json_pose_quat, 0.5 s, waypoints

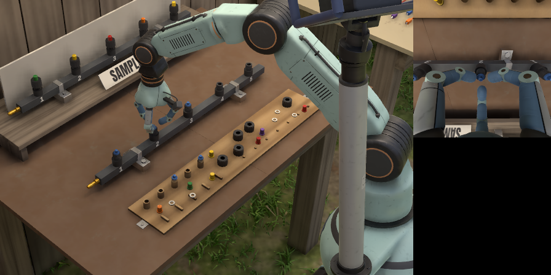R 561 143 900, 0 0 -100, 50 87 0, 24, tips 0 -20 132, 17 10 132, -17 10 132. Base. Camera -495 1148 2109, 49 -57 -65, -75 -66 2
{"arm": {"position": [0.561, 0.143, 0.900], "rotation": [0.000, 0.258, 0.966, 0.002], "gripper": 0.024, "thumb": [0.000, -0.020, 0.132], "index": [0.017, 0.010, 0.132], "middle": [-0.017, 0.010, 0.132]}, "base": [0.000, 0.000, 0.000]}

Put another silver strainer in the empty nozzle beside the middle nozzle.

{"arm": {"position": [0.422, 0.210, 0.884], "rotation": [-0.001, 0.258, 0.966, 0.002], "middle": [-0.018, 0.009, 0.132]}}
